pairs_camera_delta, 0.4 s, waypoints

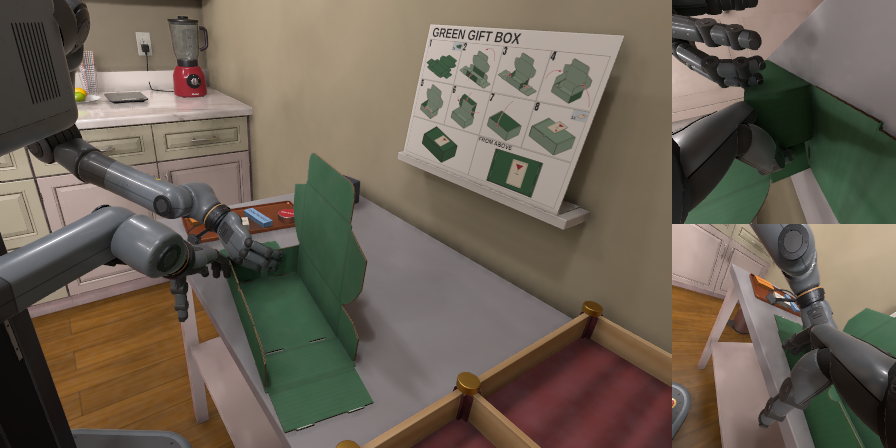R -263 128 792, -1 81 58, 19 -57 80, 96, tips 17 -11 123, 29 103 124, 6 106 125, -18 106 121. L -139 85 908, 81 41 42, -23 -44 87, 0, tips 18 -39 122, 24 -53 125, 6 -51 124, -13 -50 121. Base. Camera 529, 4 -89 -45

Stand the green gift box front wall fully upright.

R: position x=-3 y=+1 z=-1 rotation rx=-0.6 ry=+5.1 rz=+2.8 grip=-1 thumb thumb_x=+0 thumb_y=+0 thumb_z=+0 index index_x=+0 index_y=+1 index_z=+0 middle middle_x=+0 middle_y=+0 middle_z=+0 ring ring_x=+0 ring_y=+1 ring_z=+0 | L: position x=-1 y=+13 z=+1 rotation rx=+0.7 ry=+4.5 rz=+1.0 thumb thumb_x=+2 thumb_y=-24 thumb_z=-11 index index_x=-1 index_y=+15 index_z=-7 middle middle_x=+0 middle_y=+6 middle_z=-3 ring ring_x=+0 ring_y=+3 ring_z=-1 | base forward=+0 left=+0 turn_left=+0.0
